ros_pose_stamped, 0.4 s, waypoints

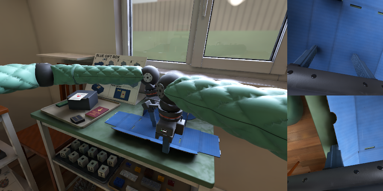R 647 -287 793, 0 0 -100, 99 13 0, 0. L 824 -175 777, 3 -26 -96, -99 -12 0, 89. Base. Camera 306 -401 1121, 80 48 -37, 52 -85 2
right_pose: {position: {x: 0.6475, y: -0.2868, z: 0.7930}, orientation: {x: -0.660, y: -0.751, z: -0.002, w: 0.000}}
right_gripper: {position: 0.0000}
left_pose: {position: {x: 0.8242, y: -0.1748, z: 0.7767}, orientation: {x: 0.741, y: -0.659, z: 0.099, w: 0.088}}
left_gripper: {position: 0.0888}
base: {forward: 0.0000, left: 0.0000, turn_left: 0.000}

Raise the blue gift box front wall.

right_pose: {position: {x: 0.6555, y: -0.2855, z: 0.8054}, orientation: {x: -0.660, y: -0.751, z: -0.003, w: -0.001}}
left_pose: {position: {x: 0.8232, y: -0.1753, z: 0.7640}, orientation: {x: 0.737, y: -0.663, z: 0.097, w: 0.088}}
left_gripper: {position: 0.0899}
